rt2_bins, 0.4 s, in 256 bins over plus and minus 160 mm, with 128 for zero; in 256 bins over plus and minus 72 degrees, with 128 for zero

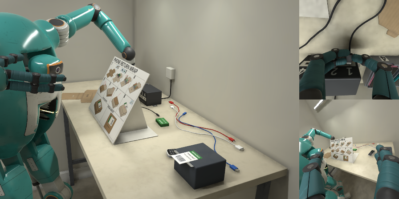R 364 -309 361, 26 96 -9, 92 -28 -27, 126, tips 0 -75 146, 12 74 147, -12 74 147. L 278 545 35, 6 12 -99, -67 74 5, 7, tips 0 14 130, 12 -7 131, -12 -13 132. Base. Camera 783 -806 497, -27 91 -32, 96 29 1

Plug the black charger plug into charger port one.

0 128 128 128 128 128 128 0 128 128 128 128 128 128 128 128 128 129 130 128 131 130 127 255 128 126 127 128 129 127 128 130 127 128 128 128
